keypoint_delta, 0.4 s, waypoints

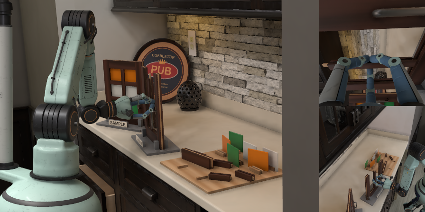R -55 448 2040, 95 1 33, -18 85 50, 14, tips 0 -14 144, 8 -2 141, -21 6 146. Base. Camera 615, -1 22 98, 100 5 0

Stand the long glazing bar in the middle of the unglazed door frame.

R501494500506484485494533512t500482502i519513504m488510500 B500500500
